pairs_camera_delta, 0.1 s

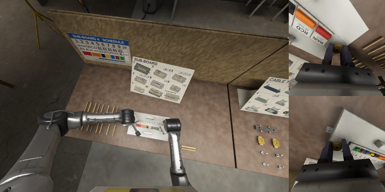R 150 221 775, 0 37 93, -91 39 -16, 28. L -89 178 792, 1 35 94, -93 35 -12, 23. Base. Head 0 69. Camera 891, 0 -36 -93

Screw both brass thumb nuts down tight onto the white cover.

R: position x=-1 y=+0 z=+0 rotation rx=+0.0 ry=+0.0 rz=+0.0 grip=+12 | L: position x=-6 y=+3 z=-1 rotation rx=-0.5 ry=-0.4 rz=+0.3 grip=+11 | base forward=+0 left=+0 turn_left=+0.0
